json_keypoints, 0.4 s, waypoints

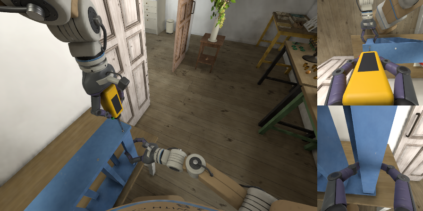R 352 122 211, 39 85 -34, 91 -42 0, 43, tips 0 -30 145, 0 29 145. L 353 128 497, -2 -3 -100, -89 46 0, 34, tips 0 24 145, 0 -26 146. Base. Camera 90 -3 802, 66 -2 -75, -4 -100 0
{"right": {"points": [304.7, 19.1, 251.9, 323.7, 134.7, 211.1, 380.5, 108.4, 210.9], "thumb": [0.0, -29.7, 145.2], "index": [0.0, 29.5, 145.4]}, "left": {"points": [355.2, 131.1, 616.8, 329.2, 140.5, 496.9, 377.5, 115.5, 496.8], "thumb": [0.0, 24.5, 144.7], "index": [0.0, -26.5, 145.6]}, "base": [0.0, 0.0, 0.000]}

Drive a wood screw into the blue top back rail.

{"right": {"points": [305.0, 18.8, 252.3, 329.4, 131.5, 211.4, 373.2, 111.8, 211.3], "thumb": [0.0, 8.7, 126.5], "index": [0.0, -22.7, 115.5]}, "left": {"points": [355.5, 134.1, 604.8, 335.9, 139.4, 484.9, 371.0, 120.7, 484.9], "thumb": [0.0, -12.2, 125.9], "index": [0.0, 25.8, 113.7]}, "base": [-0.1, 0.0, 0.000]}
